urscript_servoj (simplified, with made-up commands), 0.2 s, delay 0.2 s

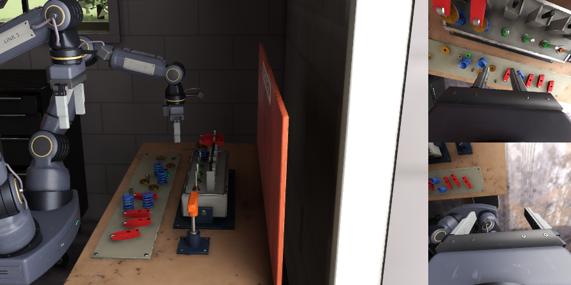R joints -114 15 -118 71 -8 114 -7, 309 -275 437, 0 0 -100, 0 -100 0, 110. L joints -2 19 -6 84 -19 77 12, 477 298 205, 0 0 -100, 18 -98 0, 47. Torso joints 587. Base. Camera 672 -1368 738, -4 95 -32, 100 4 -1
right: servoj([-1.9905, 0.2590, -2.0513, 1.2426, -0.1322, 1.9930, -0.1276])
right: rq_move(0)
left: servoj([-0.0433, 0.3339, -0.0989, 1.4640, -0.3230, 1.3352, 0.2009])
left: rq_move(147)
set_torso([0.587])
set_base([0.000, 0.000, 0.0000])

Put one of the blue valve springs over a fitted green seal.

right: servoj([-1.9890, 0.2577, -2.0482, 1.2429, -0.1333, 1.9918, -0.1263])
left: servoj([0.1276, 0.2341, -0.1613, 1.6126, -0.3191, 1.2088, -0.0605])
